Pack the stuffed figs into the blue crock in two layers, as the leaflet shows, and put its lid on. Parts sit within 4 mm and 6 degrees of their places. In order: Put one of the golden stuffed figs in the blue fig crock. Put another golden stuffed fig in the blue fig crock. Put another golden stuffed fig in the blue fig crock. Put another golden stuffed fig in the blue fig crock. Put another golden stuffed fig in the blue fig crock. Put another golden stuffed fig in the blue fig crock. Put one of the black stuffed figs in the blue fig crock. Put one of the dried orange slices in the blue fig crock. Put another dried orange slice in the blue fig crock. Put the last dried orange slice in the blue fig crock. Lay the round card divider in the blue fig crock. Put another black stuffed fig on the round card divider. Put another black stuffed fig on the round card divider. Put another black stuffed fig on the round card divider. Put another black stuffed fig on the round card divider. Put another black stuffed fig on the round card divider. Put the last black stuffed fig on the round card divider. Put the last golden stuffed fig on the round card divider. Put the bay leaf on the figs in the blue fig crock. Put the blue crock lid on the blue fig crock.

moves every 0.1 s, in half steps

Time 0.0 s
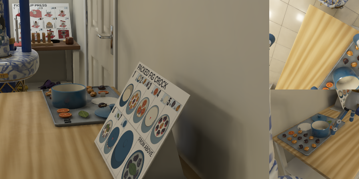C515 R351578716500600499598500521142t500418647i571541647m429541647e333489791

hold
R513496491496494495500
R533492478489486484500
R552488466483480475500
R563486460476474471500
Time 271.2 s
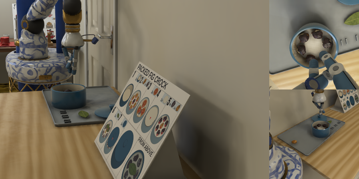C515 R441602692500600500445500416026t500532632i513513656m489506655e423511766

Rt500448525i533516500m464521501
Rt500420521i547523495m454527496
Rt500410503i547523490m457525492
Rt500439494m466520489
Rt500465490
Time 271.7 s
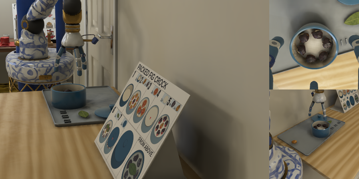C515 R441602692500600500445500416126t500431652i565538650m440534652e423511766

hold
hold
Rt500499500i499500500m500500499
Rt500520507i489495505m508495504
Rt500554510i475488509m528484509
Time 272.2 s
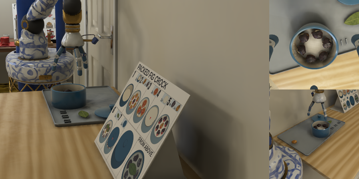C515 R441602692500600500445500416132t500430652i565538649m434538649e423511766

Rt500581500i456478509m546473509
Rt500593475i457479505m546473504
Rt500563474i464482500m530482500
hold
Rt500508494i491496499m507496499
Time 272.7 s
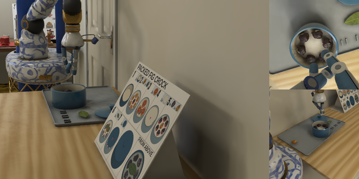C515 R441602692500600500445500416032t500532632i515514656m482510656e423511766

Rt500503497i496498499
R496506499499500502500
R484522495491506508500
R472538491485512514500
R464548491481514519500e536522519
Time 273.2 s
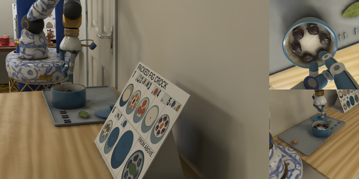C515 R437608691493600493441490420030t500534630i512512655m485508655e425512767

R463550490480514520500e543528519
R467548491480514520500e540528517
R470536493484512515500e530522513
R484520495
R494510498496502502500
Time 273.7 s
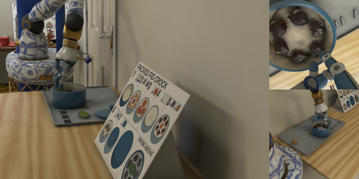C515 R429617688480596482436473428030t500534630i512512655m485508655e433518770

R498514499
R497524498
R494528495
R494524495
R497514498
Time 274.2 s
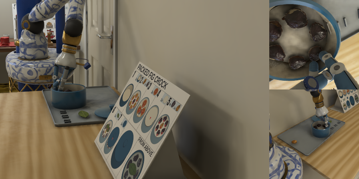C515 R428623687479596482436473428030t500534630i512512655m485508655e434520768

hold
hold
R498500499500496500500
R497502498502492501500
R494504498
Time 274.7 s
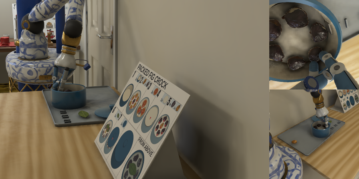C515 R428624687480596482439473426030t500534630i512512655m485508655e434521767

R496504499500496500500
hold
R500502500
R503502500500502500500
R506500499500504500500
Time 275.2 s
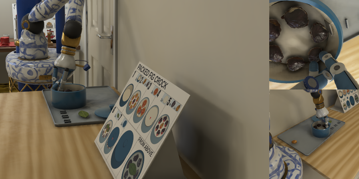C515 R428624687480596481439473426030t500534630i512513655m485508655e434521767

R506500499500504500500
R506500499500504500500
R506500499500504500500i501499500
R506500499
R504500501500502500500
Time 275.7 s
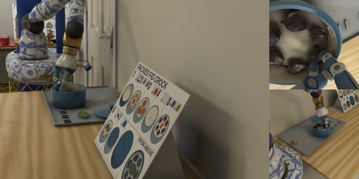C515 R429624687479596482437473428030t500534630i513512655m485508656e435522767

hold
hold
hold
R500490500
R500480500500506500500i500499500
R498482506501524498500i500500501
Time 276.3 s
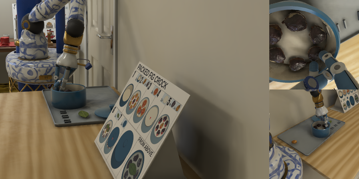C515 R429622687479596482435473429030t500534630i513512655m485508655e435521768

R496490515502544497500
R495496516502556497500
R497496518501558498500
R497498518503560500500
R497498518502560501500
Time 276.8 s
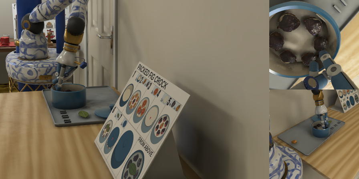C515 R429620692475597495409475467030t500534630i513512656m485508655e438525768

R495500516500560503500
R495500516499556504500
R492508514499538504500
R491514508500520503500
R495510504502508501500
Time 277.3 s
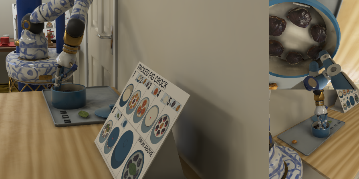C515 R427622696473596505404473506030t500534630i513512656m485508655e440530767

hold
R500500500
hold
hold
R497502500e505504504
R496506502498498499500
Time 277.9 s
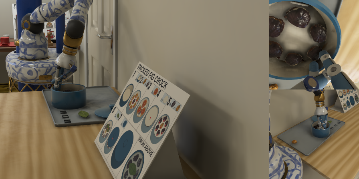C515 R426623696473596506404472506030t500534630i513512656m485508655e441530766

R499508502
R499508502
hold
R498502499i496498499
R501502498500506500500m499501500
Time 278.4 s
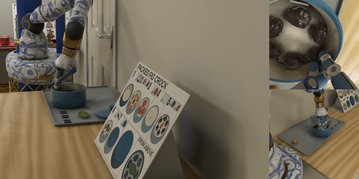C515 R426624696473596505404473506029t500534630i512512656m485507655e441531766

R501502498500512500500i497499498
R502500497500514500500i497498498
R502500497500514500500i500500499
R502500497500514500500i504502501m501500500
R502500497500514500500i503502500
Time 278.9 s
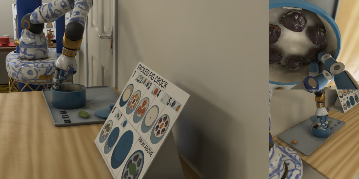C515 R427624695474596509405473517029t500534630i511511654m484509656e441533765

R502500497501514498500i502501500m502499500
R502500497500514500500i501500501
Ri499500501
R500500500500502500500i499500500
Rm500498500
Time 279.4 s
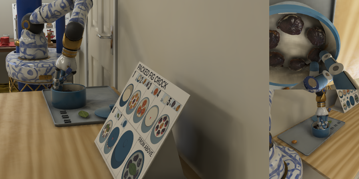C515 R427624695475596511407473525030t500534630i513513656m485509656e441534763

hold
hold
R500496500500492500500m502498499
R499494502500484500500m503497499
R499496504500474500500m500499499
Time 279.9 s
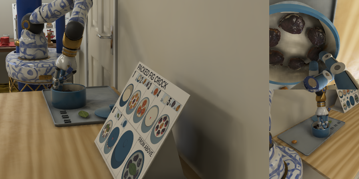C515 R427624695474596510406473520028t500534630i512513655m486507655e441533764

R498498506500468500500m499501500
R499498504500466500500
R499500504500470500500
R498502503500478500500m499501500
R499506502500488500500
